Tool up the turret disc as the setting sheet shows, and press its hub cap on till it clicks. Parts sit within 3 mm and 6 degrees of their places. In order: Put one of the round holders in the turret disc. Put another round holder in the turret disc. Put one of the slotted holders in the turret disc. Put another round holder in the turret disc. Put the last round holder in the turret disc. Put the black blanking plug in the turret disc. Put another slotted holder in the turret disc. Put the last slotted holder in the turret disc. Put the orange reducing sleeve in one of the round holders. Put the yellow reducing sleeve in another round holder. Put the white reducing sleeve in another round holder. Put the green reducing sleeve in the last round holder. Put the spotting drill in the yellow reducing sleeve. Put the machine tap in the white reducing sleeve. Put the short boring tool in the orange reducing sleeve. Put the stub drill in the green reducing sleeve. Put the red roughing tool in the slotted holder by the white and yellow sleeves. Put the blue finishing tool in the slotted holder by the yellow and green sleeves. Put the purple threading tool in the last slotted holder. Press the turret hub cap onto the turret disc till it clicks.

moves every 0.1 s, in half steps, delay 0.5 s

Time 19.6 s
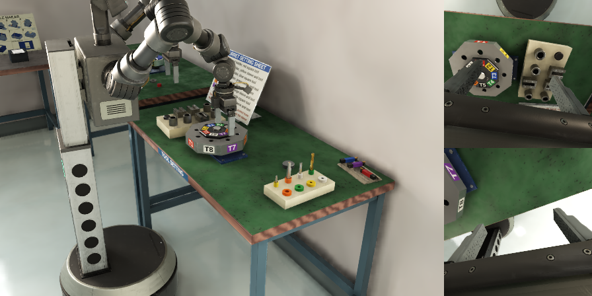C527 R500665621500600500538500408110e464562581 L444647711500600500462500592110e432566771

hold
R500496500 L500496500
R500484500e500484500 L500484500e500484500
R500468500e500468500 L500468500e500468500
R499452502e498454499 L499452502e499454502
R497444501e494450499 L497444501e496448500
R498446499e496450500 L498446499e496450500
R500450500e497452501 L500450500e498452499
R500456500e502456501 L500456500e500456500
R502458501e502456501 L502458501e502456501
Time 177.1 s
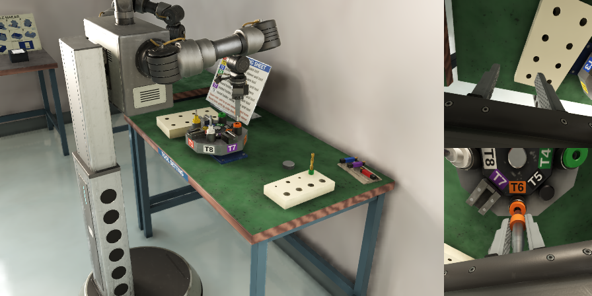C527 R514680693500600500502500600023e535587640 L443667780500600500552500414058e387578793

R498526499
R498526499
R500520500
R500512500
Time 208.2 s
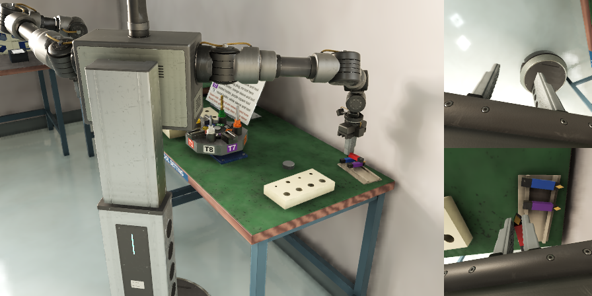C527 R619700644500600500580500560014e595603597 L352667707500600500598500481058e305578675

R362456531499458502500e496484559
R362454531499458502500e491476577 Le500502500
R362456531499456502500e484460595 Le500506500
R362454531499454502500e473438610
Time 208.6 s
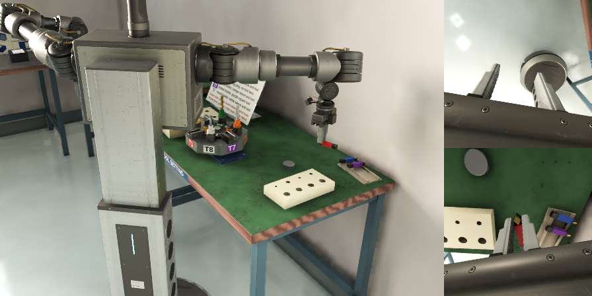C527 R593691650501600500563500577014e595600593 L352667707500600500598500481058e305578675

R362454531497454501500e458424627
R362456529497454501500e444426631
R362458529497456501500e430438633
R360460530498456504500e416448630
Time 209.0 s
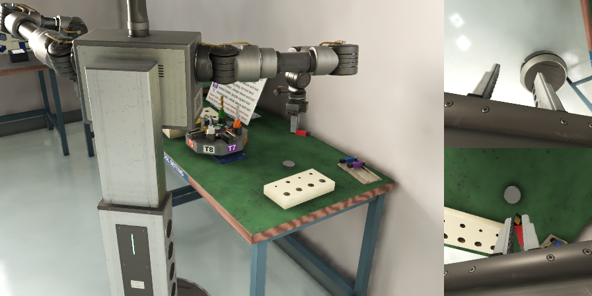C527 R562681656501600501535499594014e593595608 L352667707500600500598500481058e305579675

R357464531499458502500e402452629
R357468531499460502500e390456623
R357474531497462501500e379464615
R354480532497464501500e372472605
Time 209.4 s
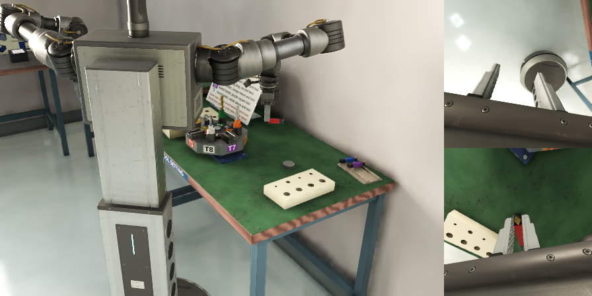C527 R539673662501600501508499600014e587584627 L352667707500600500598500481058e305579675

R357488531499468502500e368486591
R357498531501470503500e365496580
R360518530502470501500e362512572
R367538529502472501500e363532563
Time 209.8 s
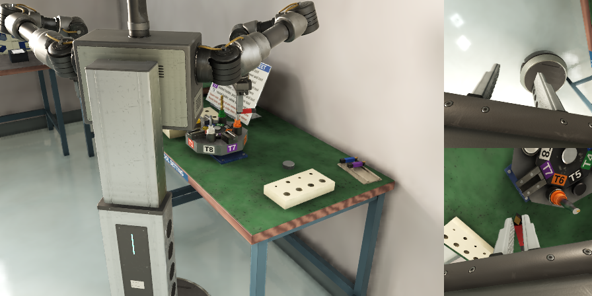C527 R511666668501600500480500598014e568574652 L352667707500600500598500481058e305579675

R388568524500482500500e382556553
R413588520500492500500e404572540
R445596514e438578528
R473586508502498501500e462572516
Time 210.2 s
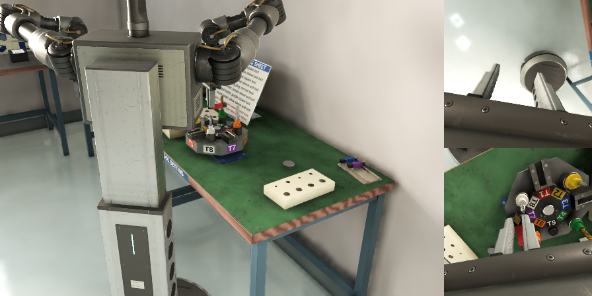C527 R483664674500600499459501591014e542570671 L352667707500600500598500481058e305579675

R494562503e485552508
R501540498e494532503
R503518499
hold
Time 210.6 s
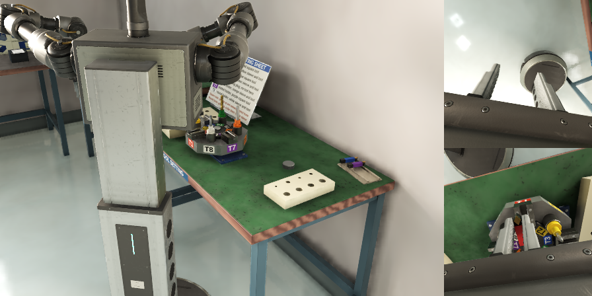C527 R461678678501600499448501586014e517580682 L352668707500600500598500481058e305579675

R502502501
hold
hold
R501498498
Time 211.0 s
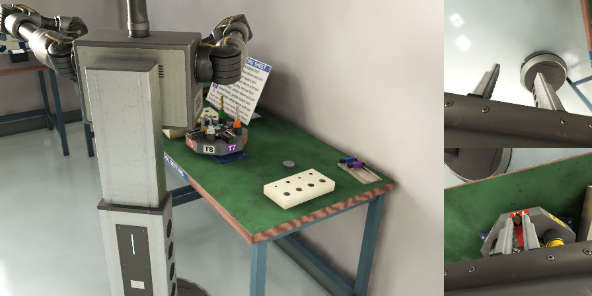C527 R459690679500600500448500585014e512591684 L352667707500600500598500481058e305579675

hold
R501506498
R504514497
R504520497
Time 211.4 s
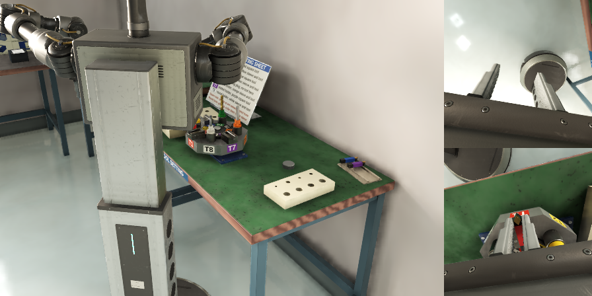C527 R459690679500600500448500585014e512592684 L352667707500600500598500481058e305579675

R503518499
R500518500
R500516500
R504512502
R505506503
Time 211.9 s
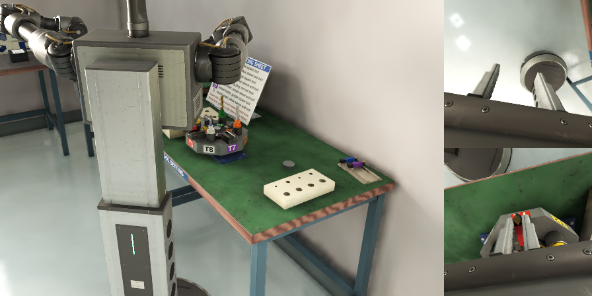C527 R460693679500600500448500585014e512594684 L352667707500600500598500481058e305579675

hold
hold
hold
R500500500500500500514
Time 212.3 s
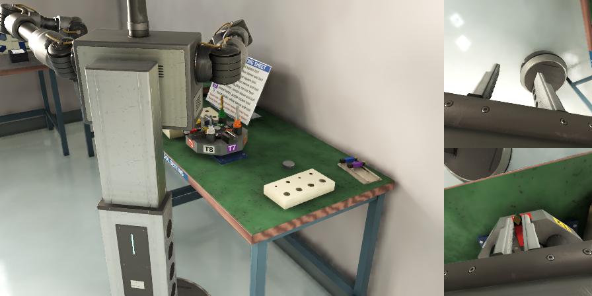C527 R460696679500600500448500585014e512596684 L352667707500600500598500481058e305579675

hold
hold
hold
R501496498500500500506
R501484498500502500500
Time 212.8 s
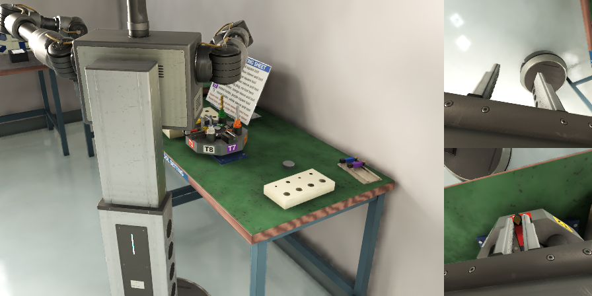C527 R460696679500600500448500585014e513597684 L352667707500600500598500481058e305579675

R503464499500506500500
R513434500500518500500
R529408497501532498500
R553392494502542496500e552408478
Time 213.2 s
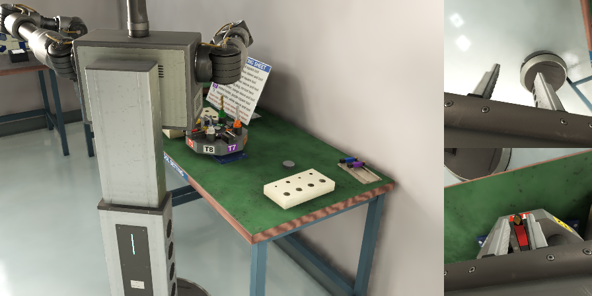C527 R460696679500600500448500585034e513597684 L352667707500600500598500481058e305579675

R575394490502548496500e574406467
R600416487501550498500e596428456
R618442486499554497500e606438445
R630468485500556496500e607450439
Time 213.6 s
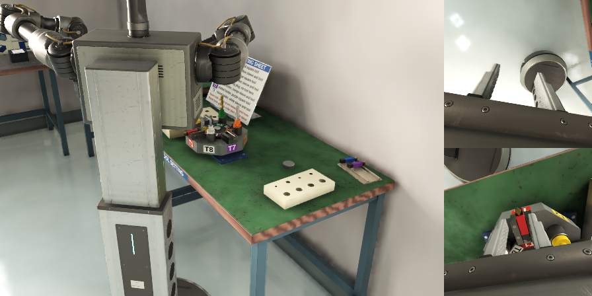C527 R463684679500600500458500591034e517588683 L352668707500600500598500481058e305579675

R635484483502560496500e612468430
R636494481504562497500e614492425
R636498481504566497500e611504418
R638500482505568496500
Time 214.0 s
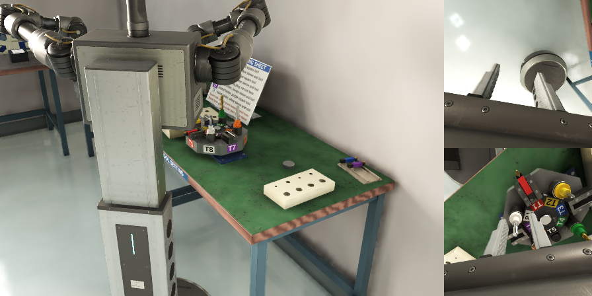C527 R478668677502600501486499599034e529575678 L352667707500600500598500481058e305579675

R636500481505570496500
R635500483505574496500
R635500483507576495500
R635500483507576495500e569520399
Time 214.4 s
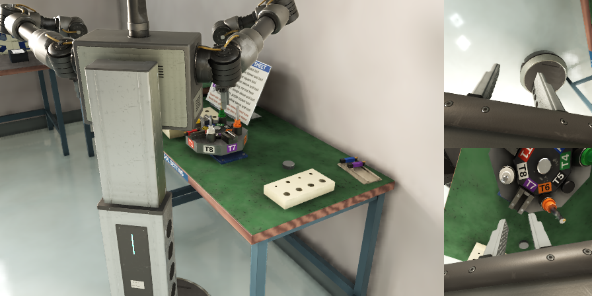C527 R505665674504600501528497596034e552568664 L352667707500600500598500481058e305579675

R635500483507576495500e559520400
R637498484509578496500e550524402
R635500483509576496500e542528407
R637500484511576497500
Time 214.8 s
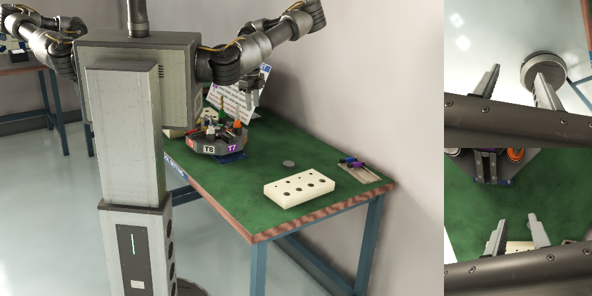C527 R532665671507600502571494571034e573571645 L352667707500600500598500481058e305579675

R636500486511574497500
R637498484512572495500
R637498484512570495500
R637502484511570497500
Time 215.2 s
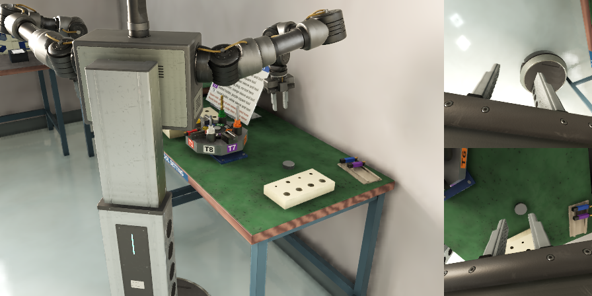C527 R559665667511599502596489524034e586576624 L352667707500600500598500481058e305579675

R635510488511566497500
R629530487511562497500
R619554488511558497500
R602582491509554496500
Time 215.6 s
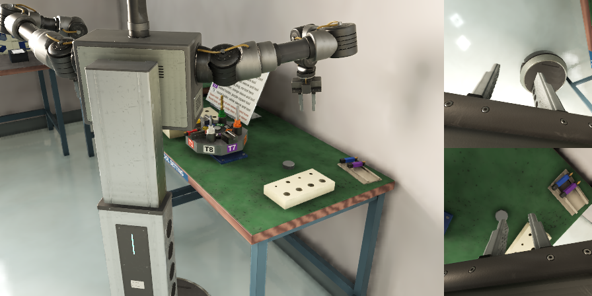C527 R586665664513599503596488473034e592583608 L352667707500600500598500481058e305579675

R582602494510552494500
R564616498512550495500e498550529 Le500498500
R552618500511546497500
R538608500510538498500
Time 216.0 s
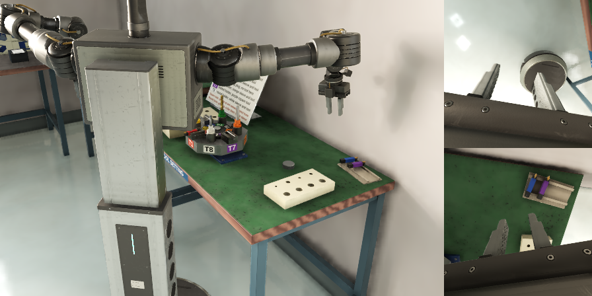C527 R612669661515599504574491433034e594588601 L352667707500600500598500481058e305579675

R527588505508530497500
R514562507505518498500
R507540508
R502520505503500499500
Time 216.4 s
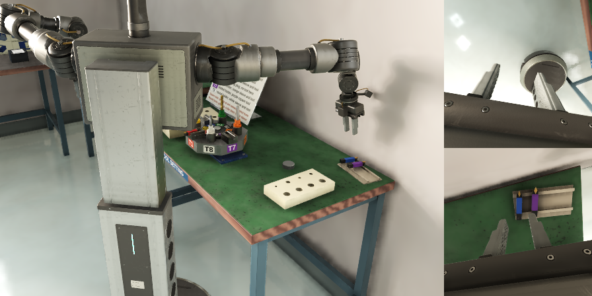C527 R628690659519598504545495411034e594595604 L352667707500600500598500481058e305579675

hold
hold
hold
R501516503
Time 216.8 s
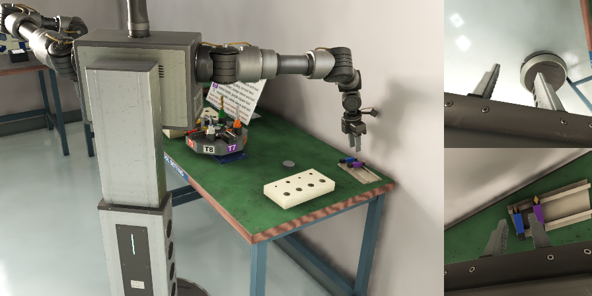C527 R633706659520598504528498404034e592604611 L352667707500600500598500481058e305579675

R503532504503500499500
R507544504
R507544504
R508534502
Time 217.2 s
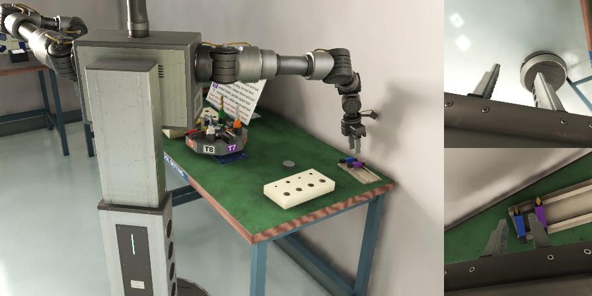C527 R633708659520598505528499404034e592605612 L352667707500600500598500481058e305579675

R504522502
R502510501
hold
hold
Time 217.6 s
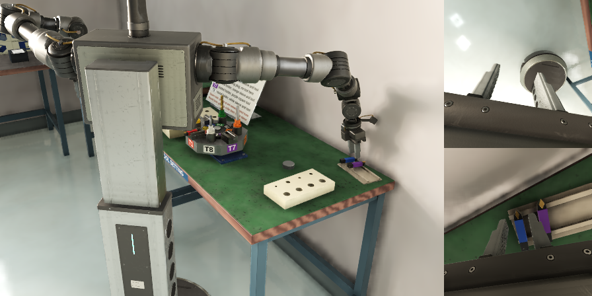C527 R634714660521598506528500404034e591608614 L352667707500600500598500481058e305579675

R500498500500500500466
hold
R500500500
hold
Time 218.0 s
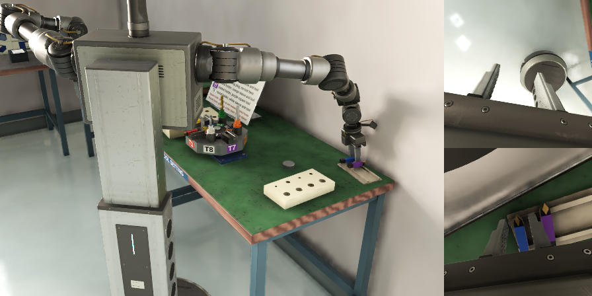C527 R635718660521598506528500404034e590612617 L352667707500600500598500481058e305579675

hold
hold
hold
hold
R500484500
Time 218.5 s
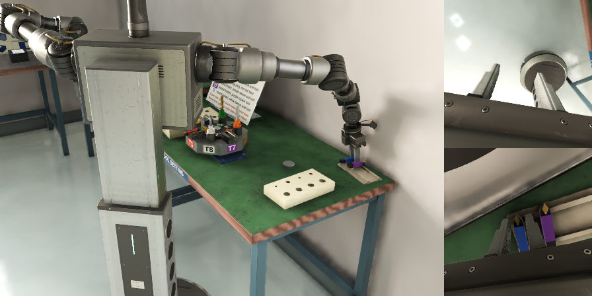C527 R635718660521598506528500404018e590612617 L352667707500600500598500481058e305579675

R498462499500498500500
R492426503499492502500
R486398506498484504500
R477376510496478503500
R468368513496476503500
R464364517496474503500
